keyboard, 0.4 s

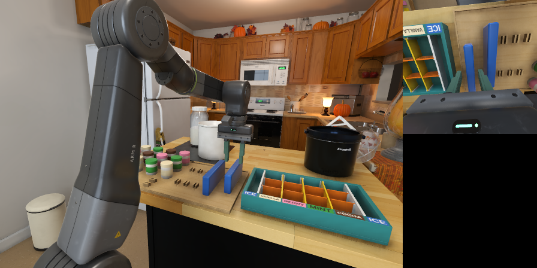R 116 228 638, 0 100 0, -92 0 40, 38. Base. Camera 337, 0 22 98, 100 -2 0

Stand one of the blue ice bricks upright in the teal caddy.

> d1 f16 w3
